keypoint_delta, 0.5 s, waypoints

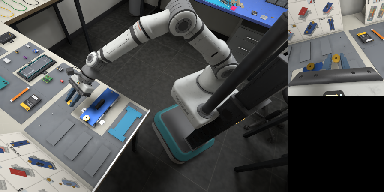R -295 624 340, -57 61 -56, -70 1 72, 26. Base. Camera 700, 6 85 52, 100 -7 0

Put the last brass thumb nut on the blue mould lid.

R624500577514502496519502479 B500500500
